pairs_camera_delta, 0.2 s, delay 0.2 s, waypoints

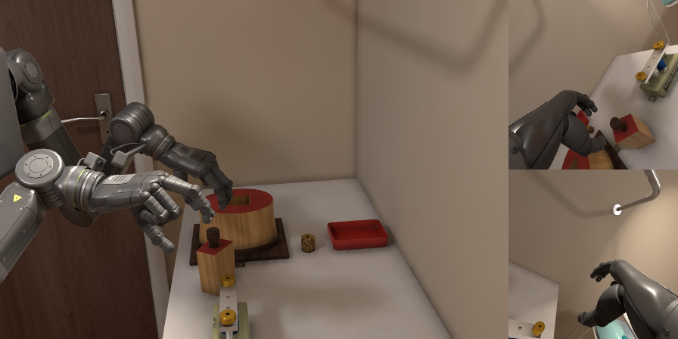R -102 89 849, 67 72 14, 72 -59 -37, 70, tips 15 4 125, 23 89 126, 6 89 125, -10 40 66, -22 39 59. L -92 69 1165, 33 85 42, -89 13 45, 49, tips 15 -15 124, 24 -79 125, 6 -79 125, -10 -40 66, -21 -39 59. Base. Camera 653, -6 -94 -35

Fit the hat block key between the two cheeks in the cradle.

R: position x=-1 y=-1 z=+1 rotation rx=+0.1 ry=-0.2 rz=-0.3 grip=-1 thumb thumb_x=+0 thumb_y=+0 thumb_z=+0 index index_x=+0 index_y=+0 index_z=+0 middle middle_x=+0 middle_y=+1 middle_z=+0 ring ring_x=+0 ring_y=-1 ring_z=+0 little little_x=+0 little_y=+0 little_z=+1 | L: position x=+7 y=+20 z=-16 rotation rx=-2.6 ry=-10.2 rz=-5.0 grip=+1 thumb thumb_x=+0 thumb_y=+0 thumb_z=+0 index index_x=+0 index_y=+0 index_z=+0 middle middle_x=+0 middle_y=+0 middle_z=+0 ring ring_x=+0 ring_y=-1 ring_z=+0 little little_x=-1 little_y=+0 little_z=+0 | base forward=+0 left=+0 turn_left=+0.0
